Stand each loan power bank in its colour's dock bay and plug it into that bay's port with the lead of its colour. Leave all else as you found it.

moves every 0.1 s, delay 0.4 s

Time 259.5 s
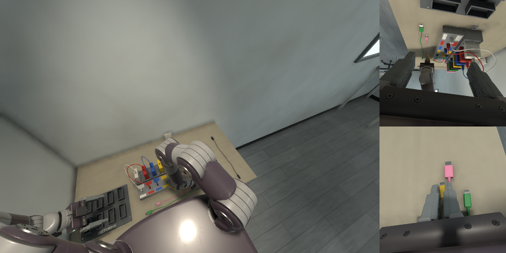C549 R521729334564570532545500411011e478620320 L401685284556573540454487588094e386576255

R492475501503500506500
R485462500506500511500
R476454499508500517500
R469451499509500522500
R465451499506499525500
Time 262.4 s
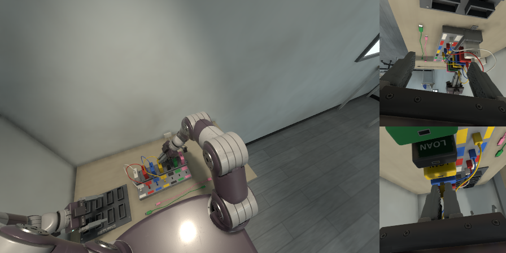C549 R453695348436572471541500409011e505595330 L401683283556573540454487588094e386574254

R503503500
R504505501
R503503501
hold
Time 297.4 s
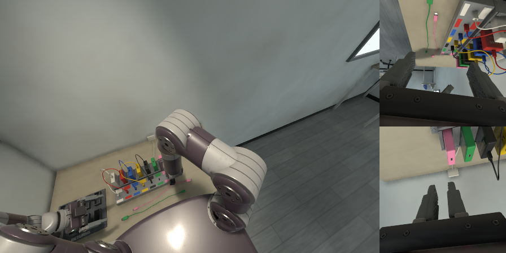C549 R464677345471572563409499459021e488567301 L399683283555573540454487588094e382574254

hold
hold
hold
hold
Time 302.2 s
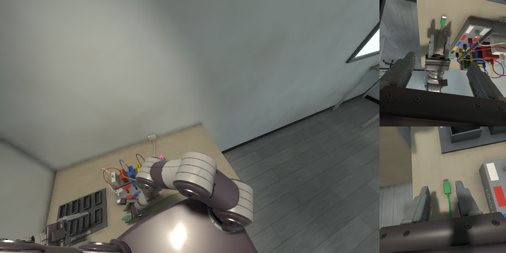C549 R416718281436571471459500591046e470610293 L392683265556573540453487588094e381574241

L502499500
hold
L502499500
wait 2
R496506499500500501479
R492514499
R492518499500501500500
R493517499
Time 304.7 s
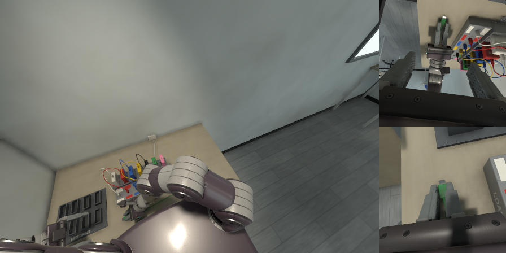C549 R411727281435571472460499592015e468619292 L392683266556573540453487588094e381574241

R540462526477523498500
R541462527477524498500
R541463527476524498500
R542465527475523498500
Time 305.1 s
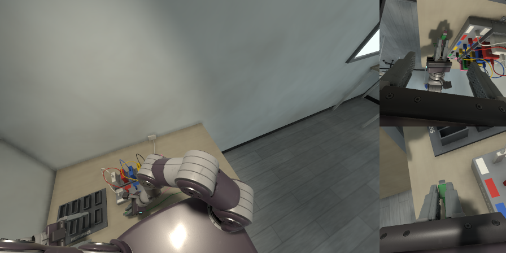C549 R418713286432569474474511596015e472606296 L392683266556573540454487588094e381574241

R545469527475523498500
R547472528475522498500
R550476528474522498500
R552480527473522498500
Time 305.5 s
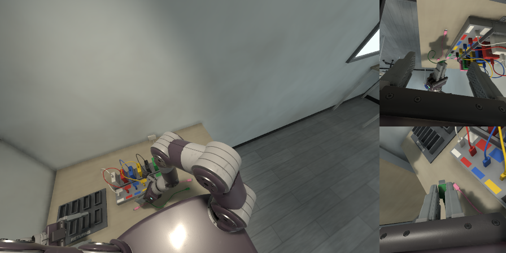C549 R435697297425562477509544589015e484592307 L392683266556573540453487588094e381574241

R552481527473521499500
R552480527473520499500
R552480527472520498500
R552481527471520498500
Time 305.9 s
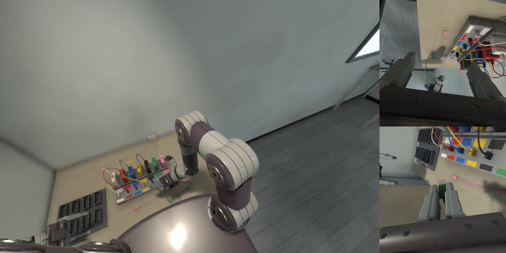C549 R455685310420557481537572559015e503583321 L392683266556573540453487588094e381574241

R553481527471519499500
R553481527471519499500
R553481527470519499500
R552481527470518499500
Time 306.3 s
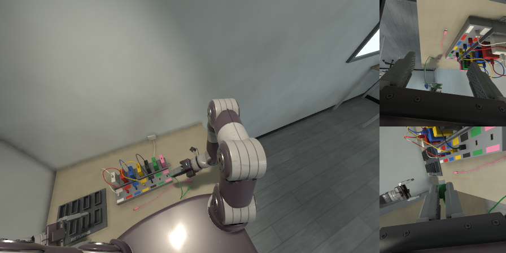C549 R477676321416552486550586511015e527577330 L392683265556573540453487588094e380575240

R549482526470517499500
R543485522471516499500
R523496514476513498500
R500507504482509496500
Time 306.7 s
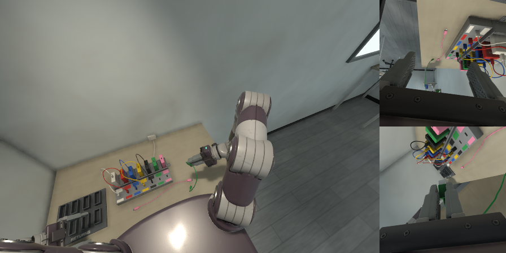C549 R500668334413547490547578460015e548572330 L392683265556573540453487588094e380575240

R476519493488505494500
R459527485492502493500
R452530481494501493500
R452531481494501493500
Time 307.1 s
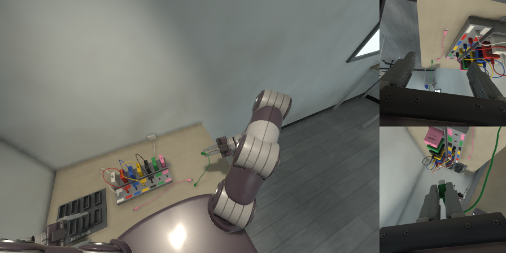C549 R516662343411545491535553422015e558571329 L391682265556573540454487588094e380575240

R453532482494501493500
R455532484494500492500
R457531487493500491500
R457531490492501490500
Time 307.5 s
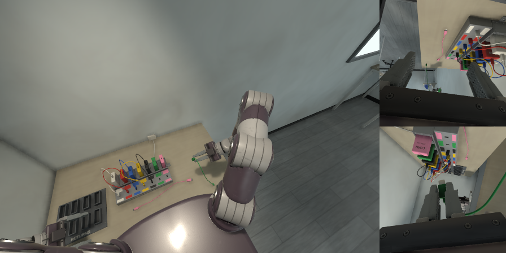C549 R501673338415552488535537414015e548575335 L392683265555573540454487588094e380574240

R457531491492501490500
R458531492493500490500
R461530494494500491500
R466529497494501492500
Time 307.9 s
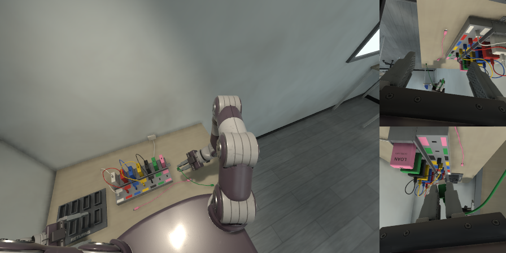C549 R481687331422560482539523411015e527583340 L392683265555573540454487588094e380574240

R473527503496501495500
R480523508498500498500
R488517508500500499500
R494511507
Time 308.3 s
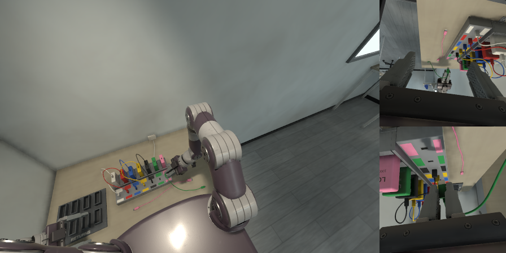C549 R463701328432569474541506409015e504593339 L392683265555573540453487588094e381574240

hold
hold
hold
R501500500
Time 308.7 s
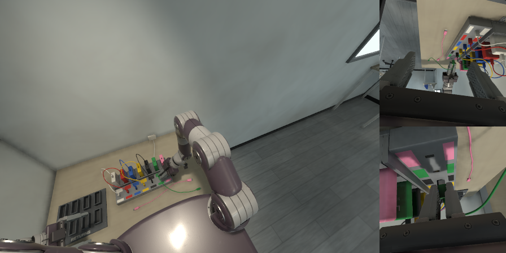C549 R453712330436571471541500409015e495602339 L392683265556573540453487588094e381574240

R501500500
hold
R502502500
R503504501
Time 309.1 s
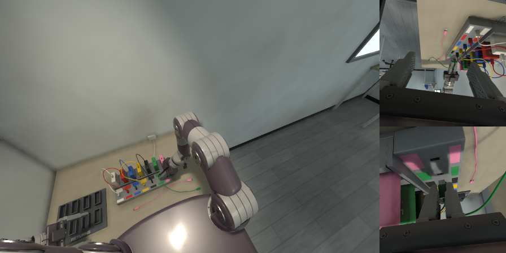C549 R452713331436571472541501409015e495603339 L392683265556573540453487588094e381574240

R503505501
R502505500
R501505499
R501505499
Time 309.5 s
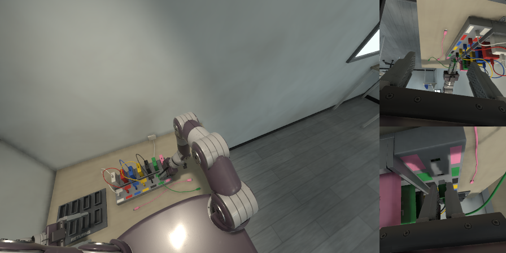C549 R452714331436571472541501409015e495604339 L392683265556573540453487588094e381574240

R501504500
R501504500
R501504500
hold
